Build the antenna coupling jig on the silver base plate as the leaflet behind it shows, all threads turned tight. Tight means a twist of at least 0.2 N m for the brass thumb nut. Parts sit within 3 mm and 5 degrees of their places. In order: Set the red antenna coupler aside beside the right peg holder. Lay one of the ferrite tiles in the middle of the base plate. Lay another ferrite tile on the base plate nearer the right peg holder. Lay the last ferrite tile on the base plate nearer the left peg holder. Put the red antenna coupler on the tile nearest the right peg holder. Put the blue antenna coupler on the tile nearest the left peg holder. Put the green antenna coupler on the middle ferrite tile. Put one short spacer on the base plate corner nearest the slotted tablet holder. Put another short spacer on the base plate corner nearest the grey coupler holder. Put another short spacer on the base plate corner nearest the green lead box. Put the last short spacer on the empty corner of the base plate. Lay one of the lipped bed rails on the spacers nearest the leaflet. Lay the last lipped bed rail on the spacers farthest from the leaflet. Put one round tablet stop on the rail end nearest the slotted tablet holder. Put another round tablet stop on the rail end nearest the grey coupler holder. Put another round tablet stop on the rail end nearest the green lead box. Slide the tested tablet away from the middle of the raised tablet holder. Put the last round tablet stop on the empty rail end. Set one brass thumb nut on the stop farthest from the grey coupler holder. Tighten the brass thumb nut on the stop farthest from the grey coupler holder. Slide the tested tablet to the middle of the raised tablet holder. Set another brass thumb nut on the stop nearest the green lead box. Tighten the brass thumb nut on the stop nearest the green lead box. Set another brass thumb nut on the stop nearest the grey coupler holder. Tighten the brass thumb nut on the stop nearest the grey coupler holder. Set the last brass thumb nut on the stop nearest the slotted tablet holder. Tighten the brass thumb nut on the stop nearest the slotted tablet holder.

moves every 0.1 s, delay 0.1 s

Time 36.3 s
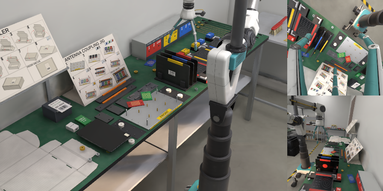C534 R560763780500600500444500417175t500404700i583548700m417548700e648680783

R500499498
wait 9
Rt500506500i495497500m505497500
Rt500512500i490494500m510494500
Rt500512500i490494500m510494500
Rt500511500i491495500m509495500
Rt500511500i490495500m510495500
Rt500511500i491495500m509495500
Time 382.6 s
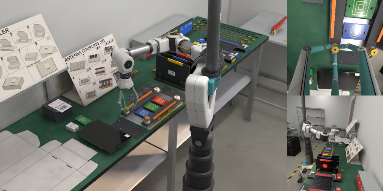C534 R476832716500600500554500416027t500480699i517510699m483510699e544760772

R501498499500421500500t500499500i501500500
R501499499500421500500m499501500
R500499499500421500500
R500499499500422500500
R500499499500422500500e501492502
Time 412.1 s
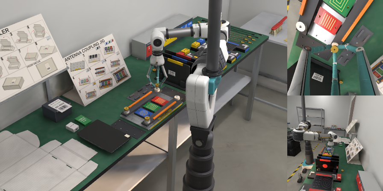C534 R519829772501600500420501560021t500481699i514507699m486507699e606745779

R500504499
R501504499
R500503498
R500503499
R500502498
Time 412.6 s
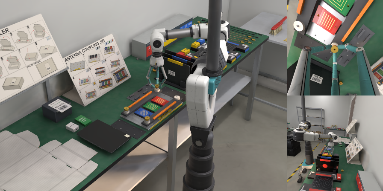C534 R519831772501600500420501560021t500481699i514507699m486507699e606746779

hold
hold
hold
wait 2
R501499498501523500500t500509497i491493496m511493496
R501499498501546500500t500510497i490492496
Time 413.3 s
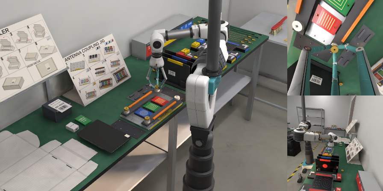C534 R519832772501600500420501560021t500481699i514508699m486507699e606746779

R501498498501565500500
R501498498500571501500m511492496
R500498498500573501500
R500498498500573501500
R500498498500573500500
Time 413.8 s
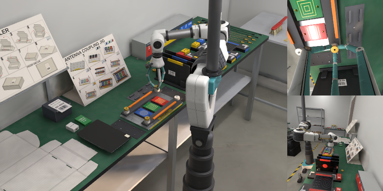C534 R519832772500600500486500599020t500482699i514507699m486508699e607746779

R500498498500573500500
R499498498500574500500e501497501
R499498498500574500500
R499498498500574500500m511490496
R499498498501573500500
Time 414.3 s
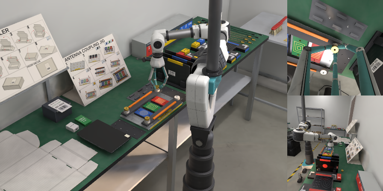C534 R519832772500600499578500562020t500482698i514508699m486509699e607745779

R499498499501573500500
R499498499501573500500
R499498499501574501500
R499498499501574501500
R499498500501574501500i489493496m511490495
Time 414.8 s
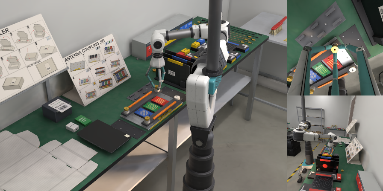C534 R519832771500600500594499465020t500482698i514508699m486508700e607745779

R499498500500574500500
R499498500500574500500
R499498500500574500500
R500498500501573500500
R500498500501573500500
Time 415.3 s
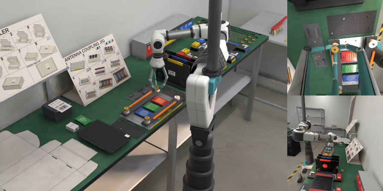C534 R519832771500600500517500402020t500482698i514508699m486508699e607746779

R500498500501574500500
R500498500500574500500
R501498500500574500500
R501498500500566500500t500506499i491494497m508492497
R501498500500526500500t500502499i497498499m503497499e501496500
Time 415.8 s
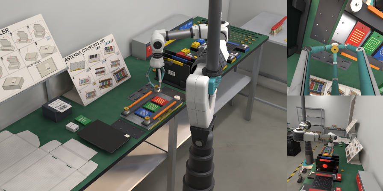C534 R519832771500600500418500443020t500482698i514508699m486508699e607746779

R501498499500480500500t500499500i501500500m499500500
R501498499500444500500t500499500i501501500m499501500
R501498499500428500500t500498500i501500500m498501500
R501499499500423500500t500498500i501499500
R500498499500421500500
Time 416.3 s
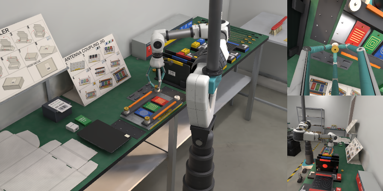C534 R519832772500600500437500422025t500480699i516510700m484509700e607745779

R500498498500421500500t500501500
R500498498500421501500t500502500i500499499
R501499498500421501500i500499499
R501499499500421501500
R501499499501421500500
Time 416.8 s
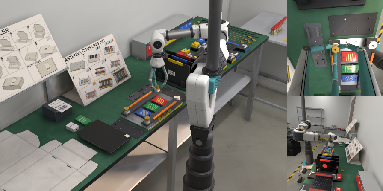C534 R519831771500600500542500409026t500481699i517510699m483510700e607745779

R500498499501422500500
R500499498500422500500i501501500m498501500
R500499498500422500500
R500499499500421500500
R500498499500421500500t500499500i501501500
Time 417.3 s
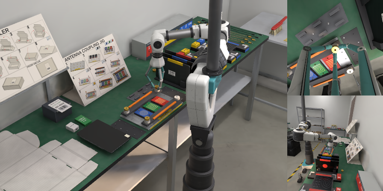C534 R519832771500600500600500496027t500481699i518510699m482510700e607746779

R500498499500421500500t500498501
R501498499500421500500
R501499498500421500500
R501499498500421500500e502497501
R500499498500422500500
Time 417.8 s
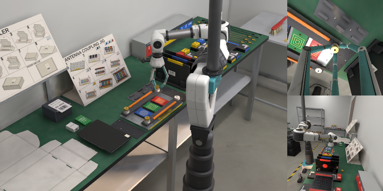C534 R519831772500600500538500593030t500479700i519511699m481511700e606746779

R500498499500422500500
R500498499500422500500
R501499499500421500500t500503500i498499500m503498500
R501499499500421500500t500505500i496498500m505498500
R501499499500429500500m504498500
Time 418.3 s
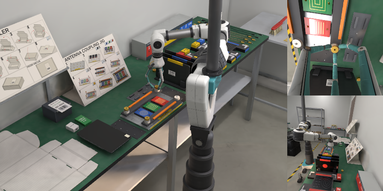C534 R519831772500600500434500575027t500480700i518510699m483510700e607745779

R500498499500471500500t500502499i499500500m502499499
R500498499500518500500t500505498i495497498m507496497
R500498498500556500500t500507497i493495497m510496496
R500498498500572500500t500507498m508496497
R499498498500577500500i493496498
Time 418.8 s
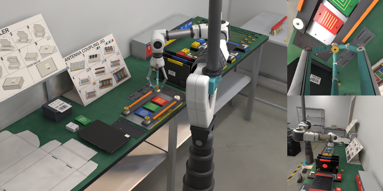C534 R519832772500600500422500563022t500482699i516509699m486508699e607745779

R499498498500578500500t500508498i491495497m509495497
R499498498500579500500i490495497m510494497
R499498499500579500500t500510497i489494496m512494496e502497501
R499498499500579500500
R499498499501579500500
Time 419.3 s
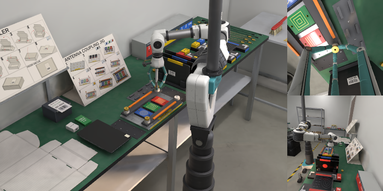C534 R519832771501600499520500598021t500483699i515509699m486508699e606746779

R499498499501579500500
R500498499501579500500
R500498500501578500500
R500498500501578500500
R500498500501579500500
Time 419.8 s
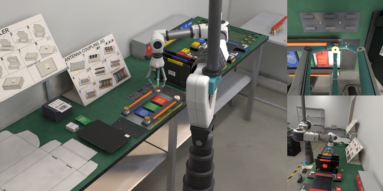C534 R519832771500600499597500526020t500484699i515509699m486509699e606745779

R500498500501579500500
R501498500500579500500
R501498500500579500500
R501498499500579500500
R501498499501579500500
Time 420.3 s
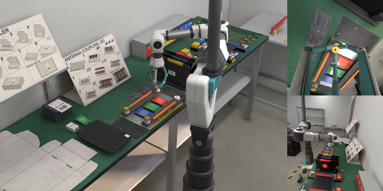C534 R519832771500600499566500425021t500484699i515509699m486509699e607746779

R501498499501579500500
R501498499500579500500
R501498499500579500500t500508498i489493496e501497501
R501498498500578500500
R500498498500578500500
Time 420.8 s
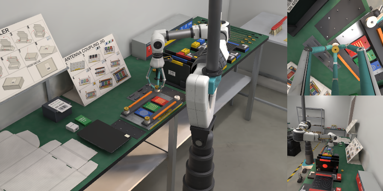C534 R519832772500600500462500407020t500484699i515509699m486509699e607746778

R500498498500574500500
R500498498500554500500
R500498498500531500500
hold
hold
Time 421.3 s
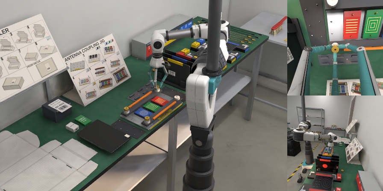C534 R519832772500600500404500473020t500483699i516509699m487508699e607745779

hold
hold
R500498498500475500500t500504499i494497498m506497498
R501498498500451500500t500501500i500500501m501500500
R501498498500431500500t500499500i501500500m499501500
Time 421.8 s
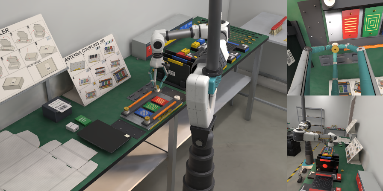C534 R519832772500600500405500470021t500483699i515509699m486508699e606745779

R501498498500424500500t500499500i502500500
R501499498500422500500t500498499i502500499m499502499
R501499499500421500500t500498500i502501500
R501499499500421500500i501501500m499501500
R501498499500421500500t500499500i499500500
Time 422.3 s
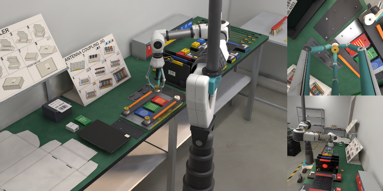C534 R519832771500600500476500403027t500480699i518510699m484510699e607746779

R501498499500421500500
R500499499500422500500i500499500m499501500
R500499498500422501500i501500500m498501500
R500499498500422501500
R501498498500421501500t500499500e502496500
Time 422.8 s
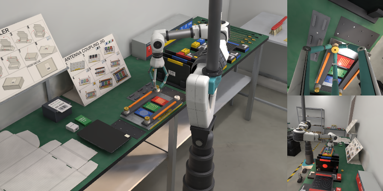C534 R519832771500600499583500444029t500479699i518510699m482511699e607746778

R501498499500421500500
R500498499500421500500
R500499499500421500500
R500499499500421500500
R501499499500421501500
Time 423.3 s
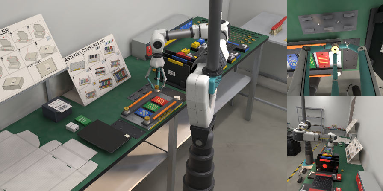C534 R519832771500600499592500540030t500478699i518510699m481511699e606745779

R501499498500422501500
R501499498500422501500
R500498499500422500500
R500498499500421500500
R500499499500421500500
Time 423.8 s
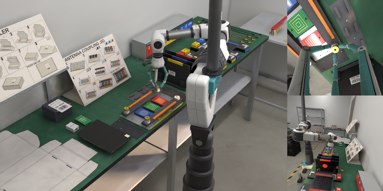C534 R519832771500600500506500600030t500478699i518510699m481511699e607745778

R500499498500421500500t500502500i498500500m502499500
R500499498500421500500t500504500i497499500m503498500
R500498498500429500500m503498500
R501498499500471500500t500500501i501500500m499500500
R501498499500518500500t500503499i495497499m505497499
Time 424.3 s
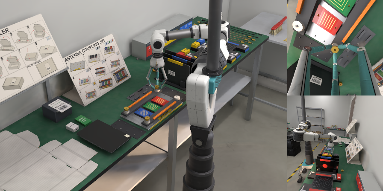C534 R519832771500600500414500551025t500481699i516510699m484510699e606746779

R501499499500556500500t500508497i490494497m510494497
R500499499500572500500t500508497m510494497e501498501
R500499499501577500500i490496497
R500499499501578500500t500504499i492498498m507495498
R501499499500579500500
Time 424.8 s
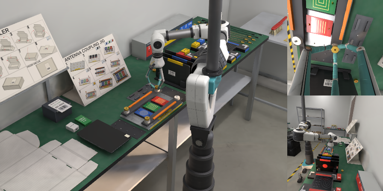C534 R519832771500600500465500594021t500483698i516507699m485509699e606745779

R501499499500579500500
R501499499500579500500
R501499499500579500500
R500499499500578500500i491499498
R501499498500578500500
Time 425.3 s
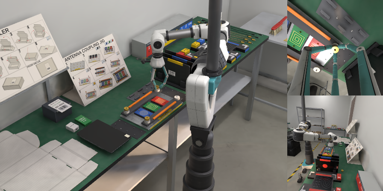C534 R519832771500600500560500580021t500483699i516507699m485509699e607746779

R500499498500578500500
R501499498500579500500
R500499498500579500500
R500499498500579500500e501497501
R500499498500579500500
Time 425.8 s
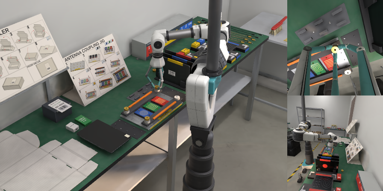C534 R519832771500600500598500482021t500483699i515508699m485509699e607746778

R500499499500579500500i490498497m507494497
R500499498500579500500i491499497
R500499499500578500500
R500499498500578500500
R500499499500578500500
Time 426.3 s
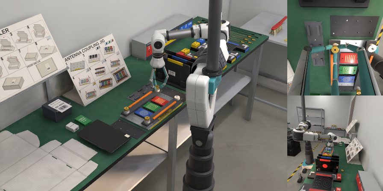C534 R519832771499600500528500404021t500483698i515508699m485508699e607745778

R500499499500579500500
R500499499500579500500
R500499499500579500500
R500499499500571500500t500503499i493498498m506496498
R500498499500530500500t500501500i498499500m502499500
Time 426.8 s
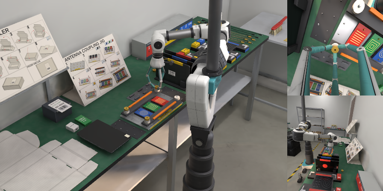C534 R519832771500600500427500432021t500483698i515508699m485508699e607745778

R500498499500482500500t500499500i501500500m499500500
R500499499500444500500t500499500i501501500m499500500
R500499499500428500500t500499500i501501500m499501500
R501499498500423500500
R501499498500422500500
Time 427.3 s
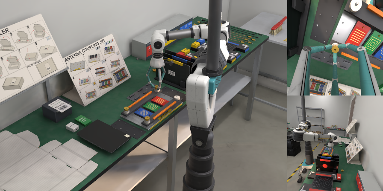C534 R519832772500600500438500422025t500481699i517509699m484509699e607746778

R501498499500421500500e501497501
R500498499500421500500
R500498499501421500500
R501499498501421500500
R501499498500421500500
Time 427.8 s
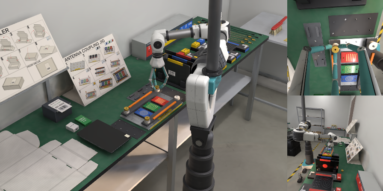C534 R519832772500600500542500409026t500481699i518510699m483510699e607745779

R500499499500422500500t500499500m499501500
R500499499500422500500
R501499499500422500500i500501500
R501498498500421500500t500499500i501501500m499500500
R501498498500421500500m499500500
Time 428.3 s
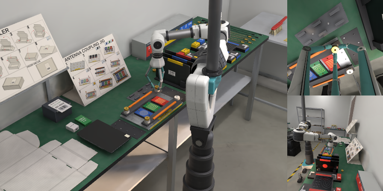C534 R519832772500600500600500508028t500480699i517510699m482510699e607746779

R500498499500421500500
R500499499500421500500
R500499499500421500500
R500499499500422500500
R501498498500422500500
